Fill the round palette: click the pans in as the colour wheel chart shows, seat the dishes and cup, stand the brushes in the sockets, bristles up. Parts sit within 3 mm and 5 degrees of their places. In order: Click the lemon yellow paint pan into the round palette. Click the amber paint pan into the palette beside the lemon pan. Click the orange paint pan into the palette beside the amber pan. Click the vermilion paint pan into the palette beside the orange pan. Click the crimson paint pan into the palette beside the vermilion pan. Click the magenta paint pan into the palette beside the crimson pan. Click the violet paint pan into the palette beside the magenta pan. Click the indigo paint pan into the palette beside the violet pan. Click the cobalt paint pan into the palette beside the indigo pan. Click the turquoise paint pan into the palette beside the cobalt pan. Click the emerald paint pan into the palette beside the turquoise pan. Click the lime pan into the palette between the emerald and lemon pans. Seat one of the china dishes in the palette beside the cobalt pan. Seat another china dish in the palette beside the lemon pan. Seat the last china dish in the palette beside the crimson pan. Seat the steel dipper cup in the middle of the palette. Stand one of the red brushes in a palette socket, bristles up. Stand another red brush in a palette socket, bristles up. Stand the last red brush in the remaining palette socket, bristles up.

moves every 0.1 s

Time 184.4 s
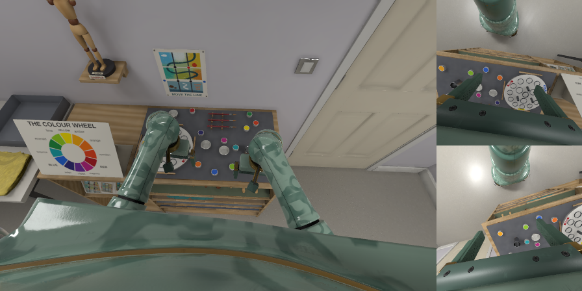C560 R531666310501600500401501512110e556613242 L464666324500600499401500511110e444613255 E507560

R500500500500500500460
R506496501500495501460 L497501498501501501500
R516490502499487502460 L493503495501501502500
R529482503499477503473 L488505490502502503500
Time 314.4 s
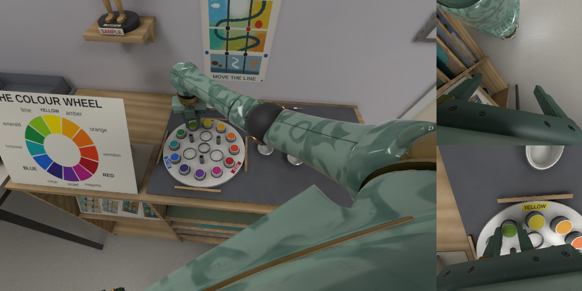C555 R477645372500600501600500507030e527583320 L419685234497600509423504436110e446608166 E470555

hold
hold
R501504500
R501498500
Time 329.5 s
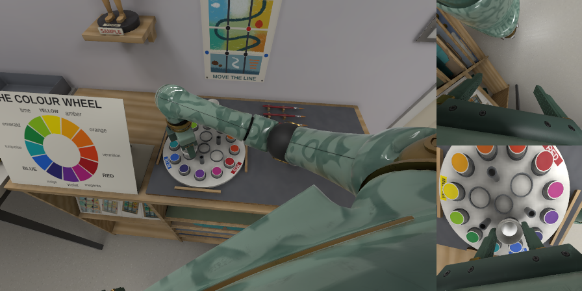C556 R477640342508600503538500408052e540593314 L419685233497600509423503436110e447608165 E470555

R500501500
hold
hold
hold
R500504499
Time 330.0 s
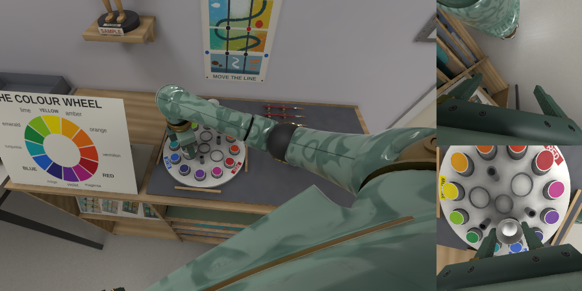C556 R477641342508600503538500407052e540594314 L419685233497600509423503436110e447608165 E470555

R500508499
R500507500
R500506500
R500505499
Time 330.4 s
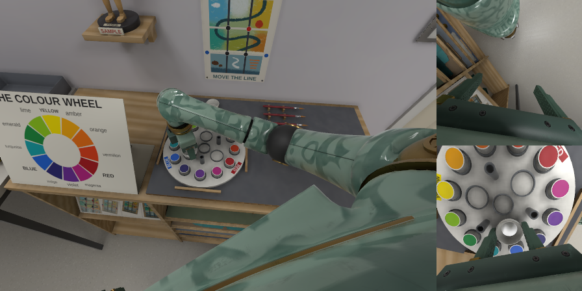C556 R477644342508600503538500407052e540594313 L419685233497600509423503436110e447608165 E470555

R500503500
R500501500
hold
hold
R501500500500500500510
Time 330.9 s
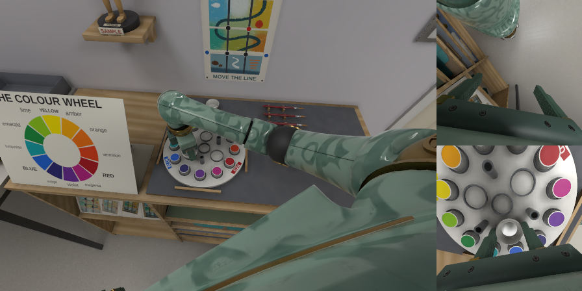C556 R477645342508600503538500407052e540595313 L419685233497600509423504436110e447608165 E470555

hold
hold
hold
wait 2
R500488501501499499500
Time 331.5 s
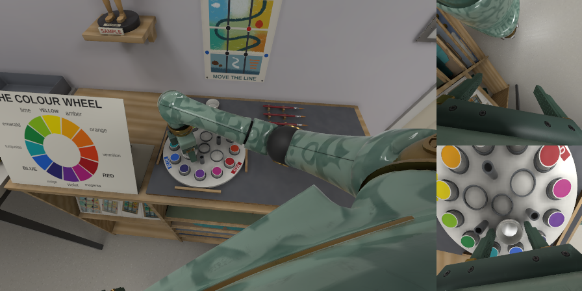C556 R477645342508600503538500407062e540595313 L419685233497600509423504436110e447608165 E470555

R501476503501497499500
R504472513502492497500
R508474526503486494500
R511480535503484493500
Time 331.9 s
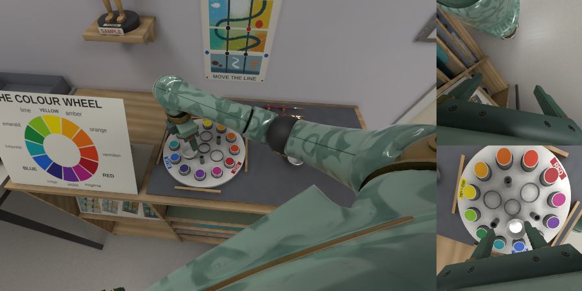C556 R479634348512599508549501413062e539590318 L419685233497600509423504436110e447608165 E470555

R512485539504484494508
R512489542505484494500
R512493542505484494500
R512495543506484495500
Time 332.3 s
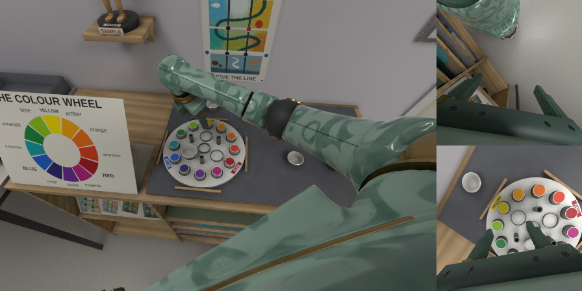C556 R485629366519597517569499428070e537583323 L419685233497600509423503436110e447608165 E470555

R511497543507484495500
R511499543507483496500
R511501543507483496500
R511503543507484497500
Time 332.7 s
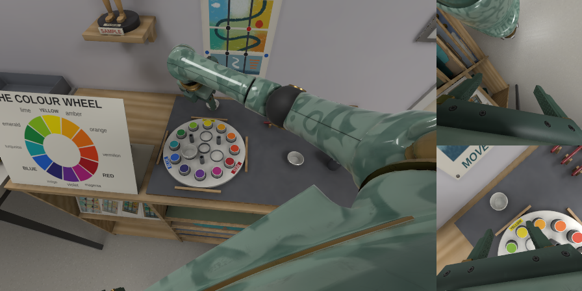C556 R490628385520593530585499447070e538577327 L419685233497600509423503436110e447608165 E470555

R510505542507484497500
R509512537508484498500
R506519530507486499500
R503520517505492500500
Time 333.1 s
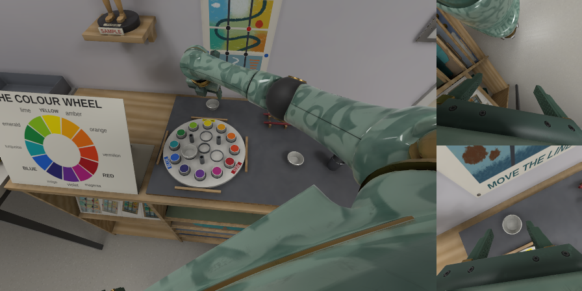C556 R494633402515589543595499468070e537574328 L419685233497600509423503436110e447608165 E470555

R500518505
R499514500501499500500
R500507500
R500503499
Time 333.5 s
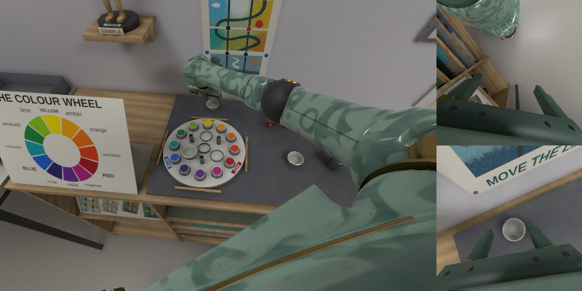C556 R494639403514588545596499471070e534575327 L419685233497600509423504436110e447608165 E470555

R500501499
hold
hold
hold
R504502500500500501500
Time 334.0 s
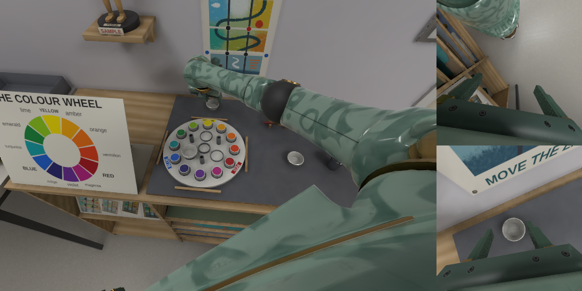C556 R494640403514588545596500471070e535575327 L419685233497600509423504436110e447608165 E470555

R507506500
R505509500
R502511500
R500510500
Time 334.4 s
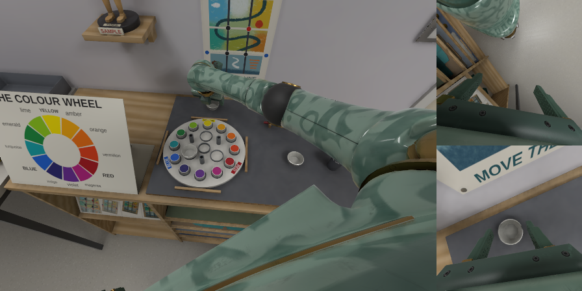C556 R496644403514588545596500470070e535576327 L419685233497600509423504436110e447608165 E470555

R500507500
R500504500
R500503500
R500502499
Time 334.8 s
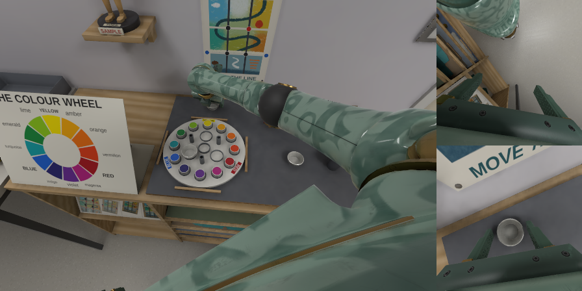C556 R496646403514588545596500471070e533576326 L419685233497600509423503436110e447608165 E470555

hold
hold
hold
R500499500500500500460
R500499500500500500460
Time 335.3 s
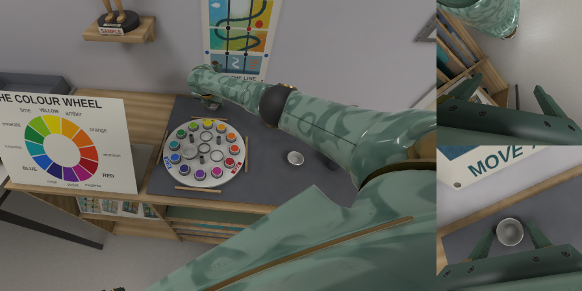C556 R496646403514588545596500471061e533577326 L419685233497600509423504436110e447608165 E470555

R500500500500500500460
R500500500500500500490
R500500500500500500490
R500500500500500500490
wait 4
R500489498500502500500
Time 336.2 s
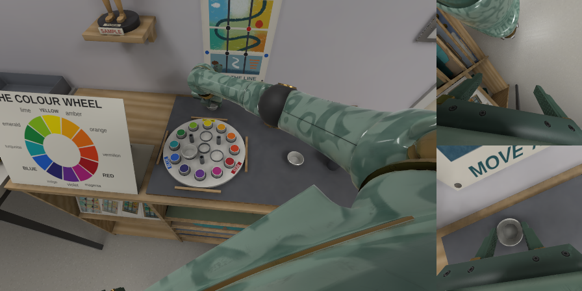C556 R496646403514588545595500470051e533577326 L419685233497600509423504436110e447608165 E470555

R500478494500505500500
R498475480500510500500
R496476464500515500500
R495481454500517500500
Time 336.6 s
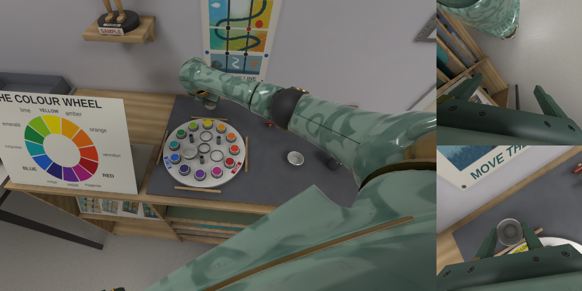C556 R494635392520588543589502454051e540579326 L419685233497600509423504436110e447608165 E470555

R495488451499518499500
R495494450499518499500
R494497450499518499500e493518485
R494502453499517499500
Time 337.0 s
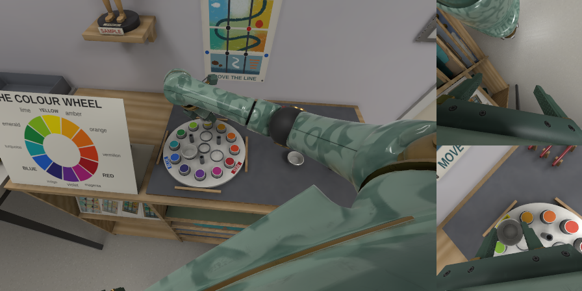C556 R492633370531588536574501433051e540587320 L419685233497600509423503436110e447608165 E470555

R495507460499514499500
R497512477499509500500
R499514492
R500511498
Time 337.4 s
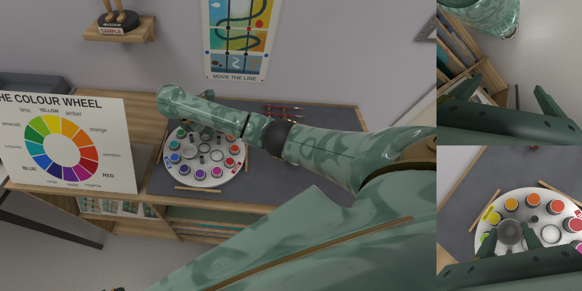C556 R491638362535588531566500425051e537592315 L419685233497600509423503436110e447608165 E470555

R500506499
hold
R500500500
hold
R500500500
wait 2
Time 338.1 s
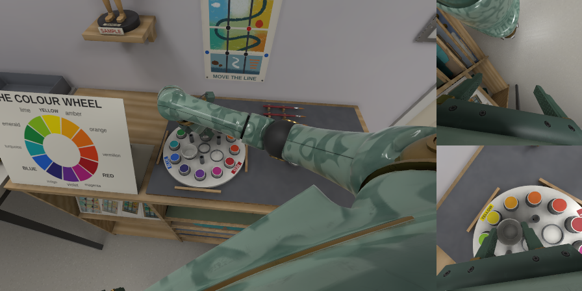C556 R491640362535589531566500425051e538592315 L419685233497600509423504436110e447608165 E470555

R501503500
R502507500
R502507500
R501505499
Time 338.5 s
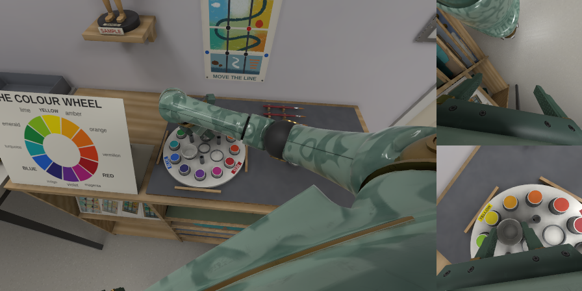C556 R491642362535589531566500425051e538592315 L419685233497600509423503436110e447608165 E470555

R500504499
R500504500
R500502500
hold
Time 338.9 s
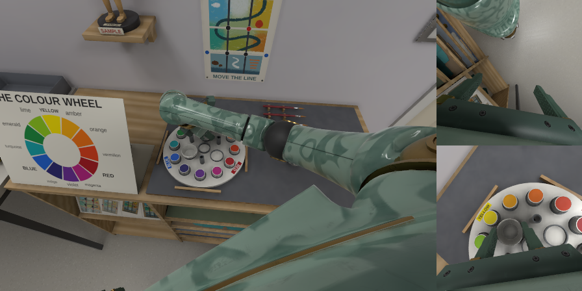C556 R491643362535588531566501425051e538592315 L419685233497600509423504436110e447608165 E470555

hold
R500501500500500500511
hold
hold
